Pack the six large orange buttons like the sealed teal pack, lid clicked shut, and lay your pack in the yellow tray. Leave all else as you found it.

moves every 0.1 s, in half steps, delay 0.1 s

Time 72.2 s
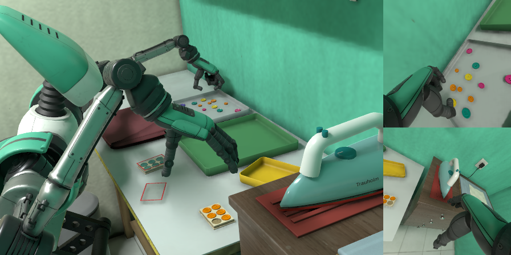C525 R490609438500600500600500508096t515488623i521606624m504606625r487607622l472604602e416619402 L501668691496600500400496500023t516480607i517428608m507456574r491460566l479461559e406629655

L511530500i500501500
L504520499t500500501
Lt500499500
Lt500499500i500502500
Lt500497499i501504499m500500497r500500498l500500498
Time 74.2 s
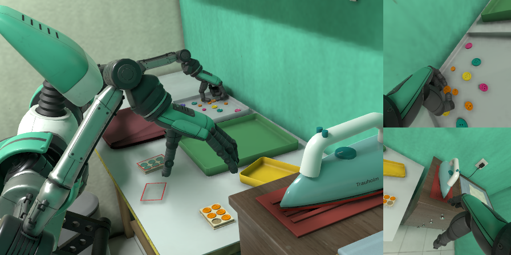C525 R490609438500600500600500508096t515488623i521606624m504606625r487607622l472604602e416619402 L503679692499600500400499500009t517471607i518437608m507457574r490460566l479461560e405632655

Lt500498498i500502498m500500497r500500497l500500498
L500496500
L500486500t500496499i500504499m500500497r500500497l501500497
L499468498m500500497r500500497
L500450494i501505499m500500497r500500497l501500498
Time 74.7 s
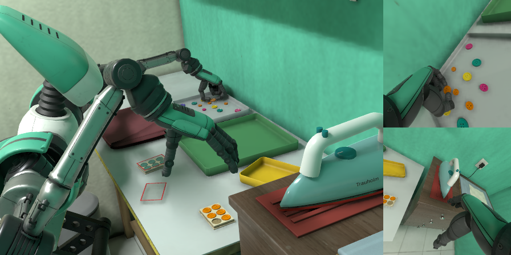C525 R490609438500600500600500508096t515488623i521606624m504606625r487607622l472604602e416619402 L503676692499600500400499500009t518470606i518437608m507456571r490460563l479461557e405631655

L498446471500502500500m500500497r500500497l500500498
L497454437m500500497r500500497l500500498
L496470410500504500500
L497486395m500500497r499499498l500499498
L498498391500504500500
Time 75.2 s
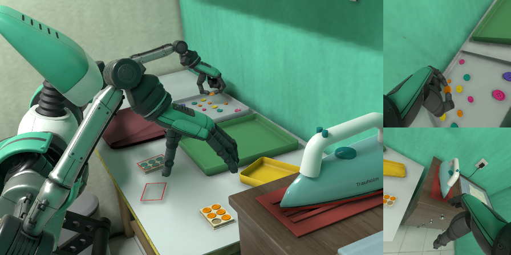C525 R490609438500600500600500508096t515488623i521606624m504606625r487607622l472604602e416619402 L502666674500600501400499502008t518470607i518437608m507456566r490460559l479460554e398628656

L497500389498504501500
L497500389498506501500
L495500389m500499499r500498499l500499499
L495500389500504500500
L497500389500504500500
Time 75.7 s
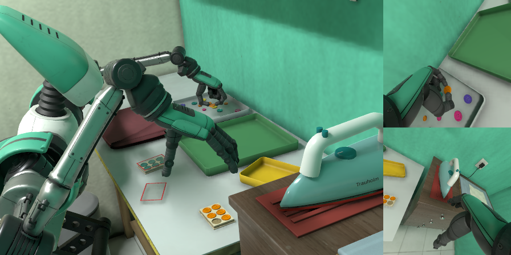C525 R490609438500600500600500508096t515488623i521606624m504606625r487607622l472604602e416619402 L501666644500600501400500506009t518470607i518437608m507456564r490458557l478459552e394627657

L497500389498504501500
L497500389498506501500
L498500391e532504499
L497500389500504500500e539500497
L497498389500504500500
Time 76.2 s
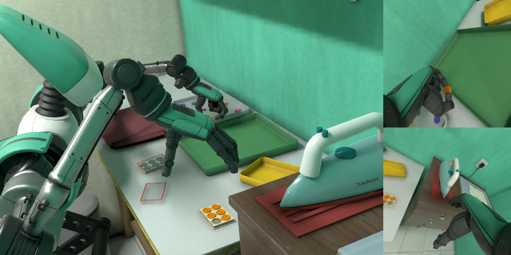C525 R490609438500600500600500508096t515488623i521606624m504606625r487607622l472604602e416619402 L500666614500600501401500510009t518470607i518437608m507455564r490458557l478459552e401628656

L496500391500504500500
L498500391500504500500
L497500389500506500500
L497500389
L498500391498504501500
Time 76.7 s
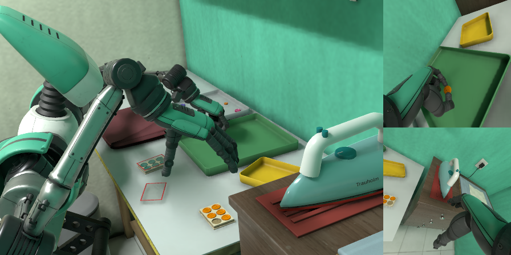C525 R490609438500600500600500508096t515488623i521606624m504606625r487607622l472604602e416619402 L499667585500600501401500514009t518470607i518437608m507455564r490458557l478459552e419631651

L498500391498504501500
L495500389500506500500e581504452
L495498389e582500444
L497498389499504498500e579500436
L497502389500504500500
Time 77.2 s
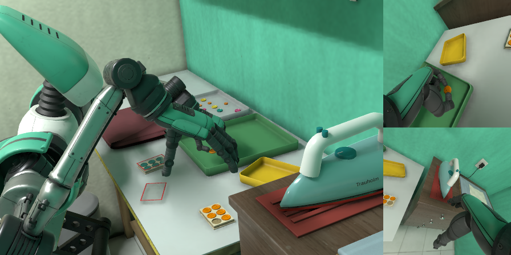C525 R490609438500600500600500508096t515488623i521606624m504606625r487607622l472604602e416619402 L498667555500600500402499518009t518470607i518437608m507455564r490458557l478459552e441633637

L498500391500504500500
L498500391500504500500
L498498391499504498500e558496412
L495498389499504498500e551492410
L495500389499504498500e543492406
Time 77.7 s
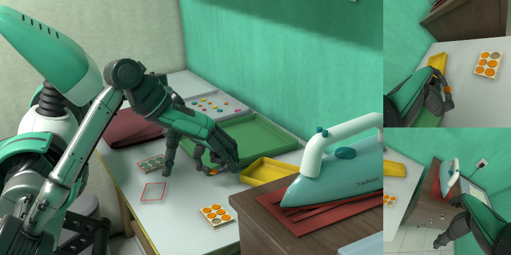C525 R490609438500600500600500508096t515488623i521606624m504606625r487607622l472604602e416619402 L497667525499600501402499522009t518470607i518437608m507455564r490458557l478459552e457632614

L497500389500506500500e536494403
L498500391e529494401
L497502395497504499500e519496404
L496508404497504499500e512500413
L498514427499504498500
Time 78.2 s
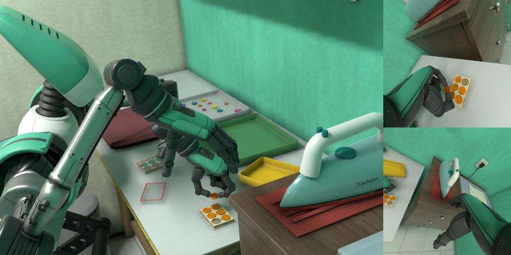C525 R490609438500600500600500508096t515488623i521606624m504606625r487607622l472604602e416619402 L496668496499600500403499526009t518470607i518437608m507455564r490458557l478459552e464631587

L499526454
L501524478
L500512494
hold
hold
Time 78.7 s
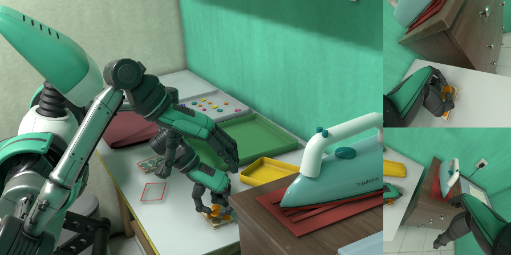C525 R490609438500600500600500508096t515488623i521606624m504606625r487607622l472604602e416619402 L496672490500600501404500527009t518470607i518437608m507455564r490458557l478459552e464633581

Lt501497499
L501506502
L503518501
L502526499
L500526500
L500518500
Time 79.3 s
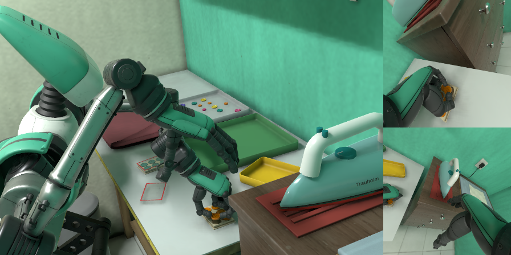C525 R490609438500600500600500508096t515488623i521606624m504606625r487607622l472604602e416619402 L496676490500600500404500527009t518470607i518438608m507455564r490458557l478459552e464635582

hold
hold
hold
L498502501500496500500t500498499i500502499
L498500501500494500500t500499500i500501500
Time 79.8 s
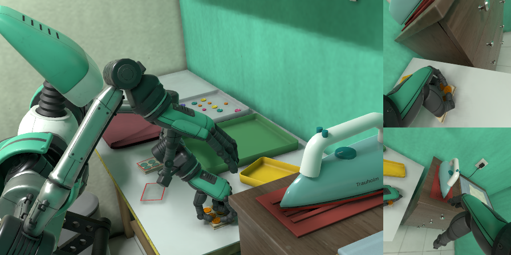C525 R490609438500600500600500508096t515488623i521606624m504606625r487607622l472604602e416619402 L496678490500600500403500525009t518471607i518438608m507455564r490458557l478459552e464636582

Lt500501500i500499500
Lt500502500i500498500
Lt500503501i500497500
L500500500t500503500i500497500
R498498501 Lt500503500i500497500
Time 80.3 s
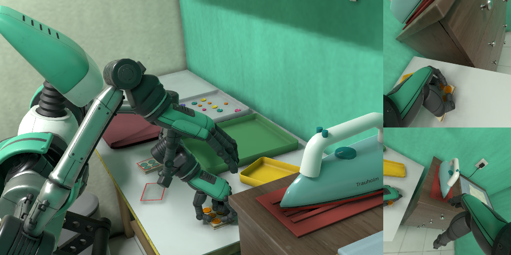C525 R490609438500600500600500508096t515488623i521606624m504606625r487607622l472604602e416619402 L496678490500600500403500524012t518473607i518435608m507455564r490458557l478459552e464636581

R498486501e498490501 L499488498t500503500e492510496
R496468499501500497500e496474501 L499468498e480516492
R494452500e496460501 L497450499499500498500t499499500m500501503r500500502l500501502e471508489
R494446500e501454504 L496444499i499500500m500500506l500501504e468500486
R496448501e504454505 L498446501t499498499m500501507r500502506e469494483
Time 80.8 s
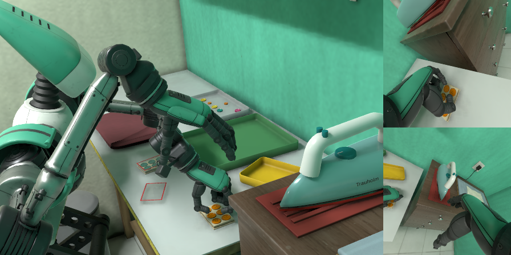C525 R489600438501600500600499508096t515488623i521606624m504606625r487607622l472604602e416612402 L496668490501600500403501524015t518474607i518433608m507456567r490458559l478459554e459637579

R500456500e501458504 L500456500m500500506l501501505e469490485
R504462499e499460503 L500464500m500500504r500500504l501501503e470484487
R504462501e499460503 L500464500t500499500m499500503r500500502l501501503e469484485
R503464501e499462504 L500464500r500500502e466490482
R503476501501500502500e494466500 L500476500e464496483
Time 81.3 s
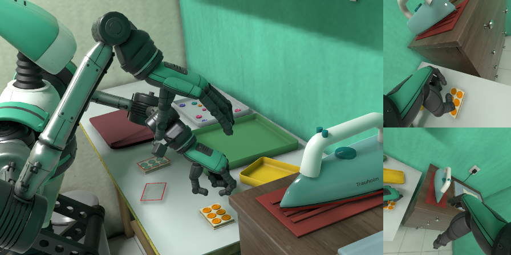C525 R490588438501600500600499508096t515488623i521606624m504606625r487607622l472604602e416601403 L496657490500600500403500524013t517473607i517433608m506456574r490459564l479461559e450634575

R504494501 L500492500501500502500r500500502e469510483
L500502500r500500501e483516489
hold
hold
hold
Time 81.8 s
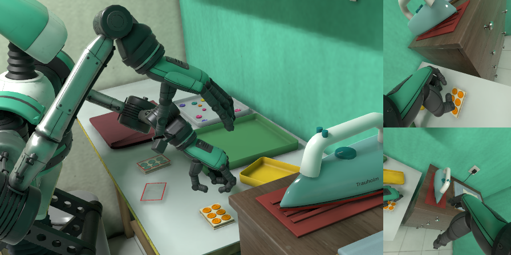C525 R490588438500600500600500508096t515488623i521606624m504606625r487607622l472604602e415598403 L496657490499600501403499524013t517472607i517433608m506457574r490460566l479461560e446636572

hold
R498498501r500499500
Ri501500500m501500500r500482501l500495503
Ri502500500r501452490l503467506
Rm502500500r502437461l507440489
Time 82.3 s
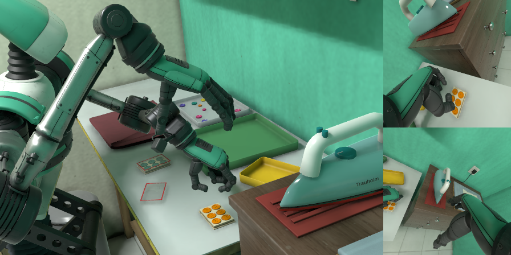C525 R490588438500600500600500508096t515488623i522605624m505606625r488586622l472595607e415598403 L496656490499600501403499524013t517472607i517433608m506457574r490460566l479461560e446635572

Ri502500500r502455449l507442460
Rr502481459l502469454
Rr501497482l501494468
Rr500499496l501501491
Rt500502501i500495501m500498500r500500495l501500496 L501498502
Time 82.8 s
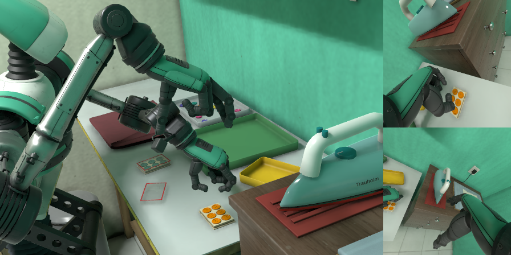C525 R490588438500600500600500508096t515488623i524605624m506606625r490540570l478539562e415598403 L496656490499600501403499524013t517472607i517433608m506457574r490460566l479461560e446635572

Rt500507501i500492501m500492500 L501494521e504494524
R499500503t500511501i500493501m500488500e505504502 L500488547e510488552
R496510518498502501500t500507501i500495500m500490500 L501480574e506492572
R494522538t500505500i500496500m500495500 L501476593e499502581
R493536560500502500500t500504501i500498500 L501476606e491506588
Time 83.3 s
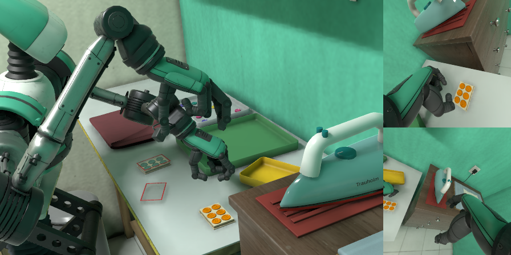C525 R490590441500600499600500507082t515498625i524595626m506594625r490540566l479539560e416599403 L496653504500600500403500524013t517472607i517433608m506457574r490460566l479461560e447634586

R492548575502504499500t500513501i500495501m500496500r500501498l500500498 L501480612e483506591
R491554584500504500500t500501500i500499500m500499500r500501500l500500499 L502482614e475504592
R491558588500504500500t500507500i500496500m500496500r500500499 L500486614e469504592
R489560591500504500500t500495499i500501499m500501500r500500501l500500501 L500492614e462504590
R489560591500504500500 L500496614e457502587
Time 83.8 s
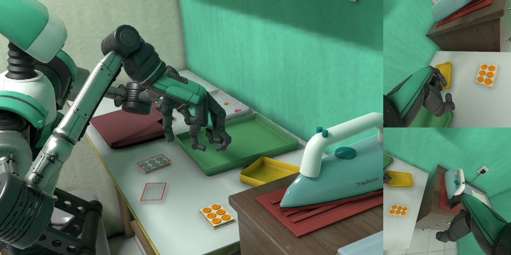C525 R488605463500600499600500503071t515505625i524591626m506591625r490540565l479539559e420602405 L497649534500600500403500524013t517472607i517433608m506457574r490460566l479461560e440636611

R489558591502504499500 L499496613e451496583
R489560589502504499500 L499496613
R489558589500504500500 L500496614
R489560591501504502500t500499500 L500498614e437496567
R489560591500504500500 L500498614
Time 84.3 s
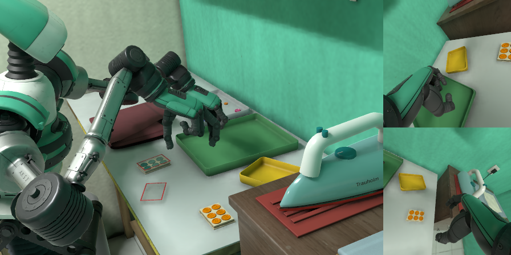C525 R486621487500600500600500499077t515501624i524593625m506593625r490541566l478539559e435609415 L497648565500600501403500524013t517472607i517433608m506457574r490460566l479461560e425634632

R487560589500504500500 L499498613499500503500
R483558589500504500500e554512557 L499498613
R478560588500506500500e551496554 L499498613500500500500
R469558585e546482554 L499496606
R458558580500504500500e543476557 L500498597
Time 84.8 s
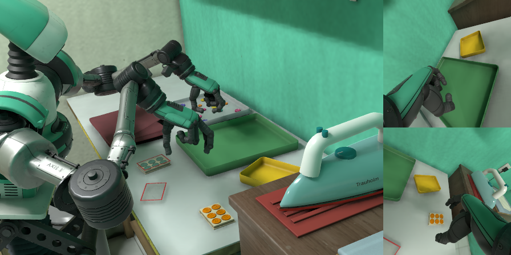C525 R481638511500600499600500495078t515500624i524593625m506593625r490541566l478539559e450611430 L497647595500600500403500524013t517472607i517433608m506457574r490460566l479461560e408628646

R446556570e538468554 L499498577
R433556562503504501500e535464562 L500498553
R422552551e531460563 L499498528
R415548541500504500500e530456568
R426552530e524462568
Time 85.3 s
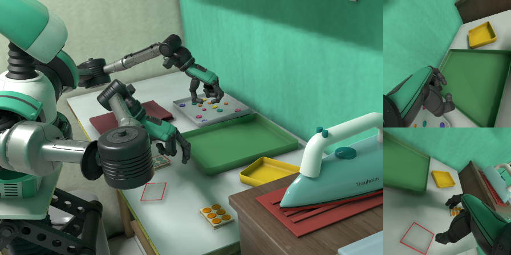C525 R463652527501600500600499491078t515500624i524593625m506593625r490541566l478539559e459601447 L497647607500600500403500524013t517472607i517433608m506457574r490460566l479461560e402624650

R444558522e517474560
R468556511501502502500e510492539
R487544505
R498524501
hold
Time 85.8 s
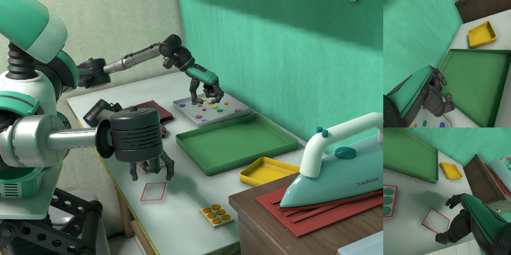C525 R455665530500600500599500490078t515500624i524593625m506593625r490541566l478539559e462599457 L497647607500600501403500524013t517472607i517433608m506457574r490460566l479461560e402624649

hold
hold
R498512501t500499500i500501500m500502500
R497524499500502500500
R497526499t500499500
R498524501500502500500i500501500
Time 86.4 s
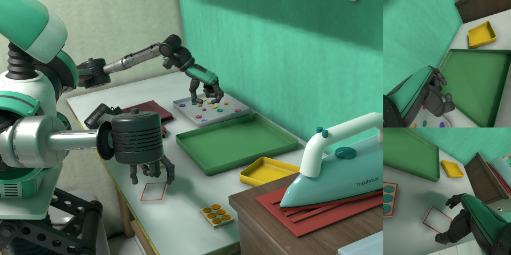C525 R455668530500600500599500489080t515499624i524594625m506594625r490541566l478539559e462601457 L497647607500600501403500524013t517472607i517433608m506457574r490460566l479461560e402624649

R498524501
R500520500
R500520500
R500520500
R500520500
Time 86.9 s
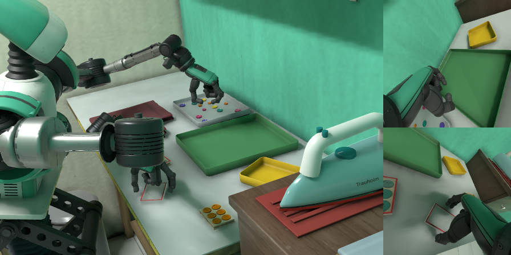C525 R455674530500600499599500488081t515499624i524595625m506595625r490541566l478539559e463604459 L497647607500600501403500524013t517472607i517433608m506457574r490460566l479461560e402624649

R499518498
R497512499
R497510499m501501501
hold
hold
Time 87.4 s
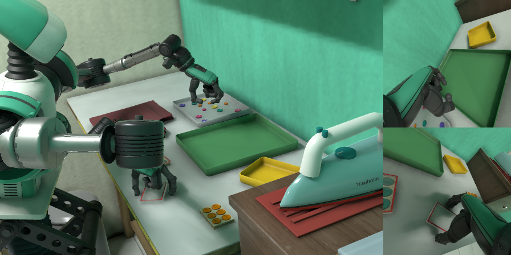C525 R455676530501600500599499488081t515499624i524595625m506595625r490541566l478539559e463605459 L497647607500600501403500524013t517472607i517433608m506457574r490460566l479461560e402624649

R498500501t500503500i500496500m501497501
R496494501t500505500i500494500m500494501
Rt500505500m500495500
R500500500t500502500i500498500m500499500 L500498500
R500502500t500516500i499492500m500493499r500500498l500500499
Rt500501500i500499500m500499500r500499500l501500500
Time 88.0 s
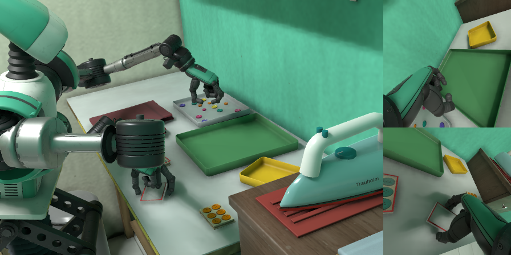C525 R454676530500600499599500488071t515504624i524589625m506590625r490541566l478539559e463605459 L497647607500600500403500524013t517472607i517433608m506457574r490460566l479461560e402624649

Ri500501500m500499500
Rr500500501l500500501
Rt500502500i500496500m500497500
Rt500505500m500495500
Ri500494500
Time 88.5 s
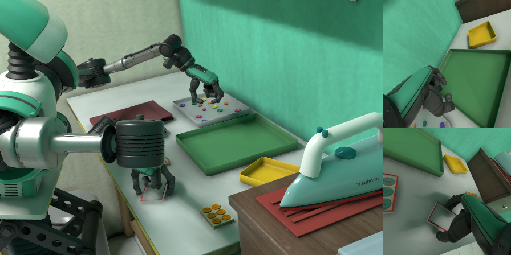C525 R454676530500600499599500488064t515507624i524586625m506587625r490540566l478539560e463605459 L497647607500600501403500524013t517472607i517433608m506457574r490460566l479461560e402624649

Rt500505500i500495500m500495500
Rt500504500i500495500m500495500
Rt500499500i500500501m500495500
Rt500503500i500499500m500499500
Rt500508500i500497500m500499500r500500498l501500498
Rt501514499i500495499m500497499r500500497
Rm500496499l501500497
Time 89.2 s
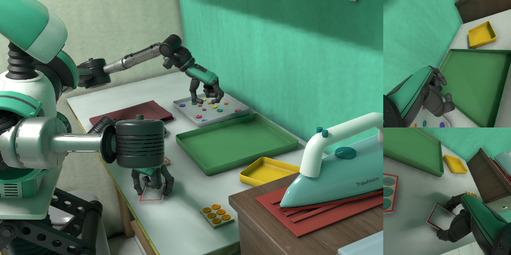C525 R454676530500600499599500488057t515510625i524581626m506582625r490540565l479539559e463605459 L497647607500600501403500524013t517472607i517433608m506457574r490460566l479461560e402624649

R500498500i499493499m500494499r500500497l501500497
R500488500r500500497
R500474500r500500497l501500498
R504456494t500512499r500500497l500500498
R513444489
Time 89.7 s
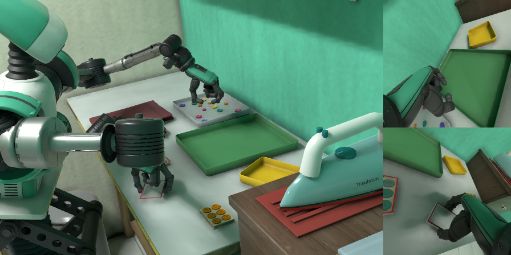C525 R454672530500600499599500488055t515511624i523581625m506582625r490540561l480539555e462602458 L497647607500600500403500524013t517472607i517433608m506457574r490460566l479461560e402624649

R529450475499490498500r500501497l500500498
R548464462497480497500
R566480447496472495500
R577492437495468493500r499501498l500501499
R584498430495466493500
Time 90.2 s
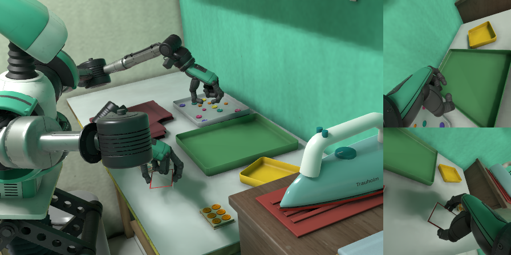C525 R466662521503600498600497504055t515511624i523581625m506582625r491541558l479539553e454594436 L497647607500600500403500524013t517472607i517433608m506457574r490460566l479461560e402624649

R584500432496466495500
R582500433496466495500r500502499l500501499
R579500436495468493500
R566504445495472493500
R549510459498478494500
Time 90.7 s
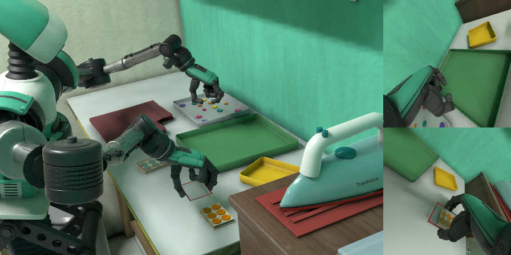C525 R488663503509600496594493534055t515511624i523581625m506582625r490543556l478541551e437595416 L497647607500600500403500524013t517472607i517433608m506457574r490460566l479461560e402624649

R533520474499486496500
R521528482
R510520492
hold
hold
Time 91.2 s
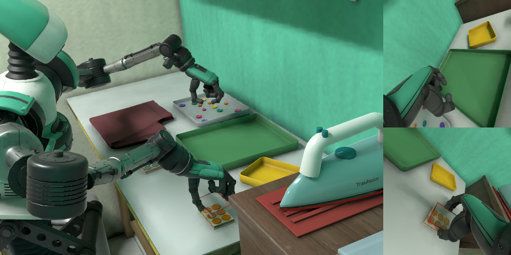C525 R495668497511599495590492542055t515511624i523581625m506582625r490543556l478541551e434597414 L497647607500600501403500524013t517472607i517433608m506457574r490460566l479461560e402624649

hold
hold
R498508501501504502500
R498518501499506503500
R498522501499506503500
R499518498498504501500
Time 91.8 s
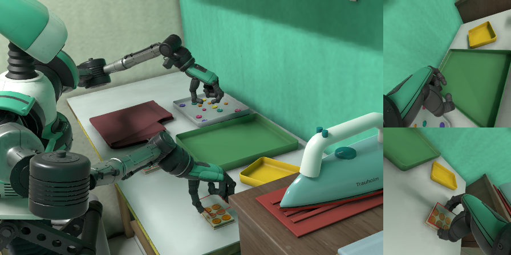C525 R494670497510599495592493540055t515511624i523581625m506582625r490543556l478541551e436598415 L497647607500600501403500524013t517472607i517433608m506457574r490460566l479461560e402624649

R501512497
R504510499
R504506499501500502500
R504502499501500504500
R504502499502500506500
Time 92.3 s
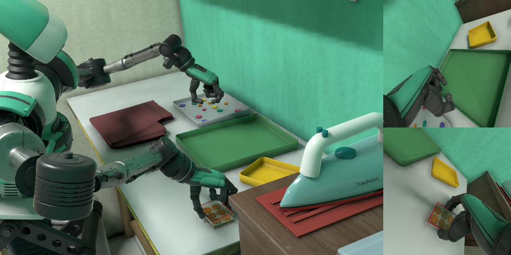C525 R495673497508599494592494538055t515511624i523581625m506582625r490543556l478541551e437599415 L497647607500600501403500524013t517472607i517433608m506457574r490460566l479461560e402624649

R504502499502500506500
R502504499503500508500
R502504499503500508500
R502504499503500508500
R502502499504500505500
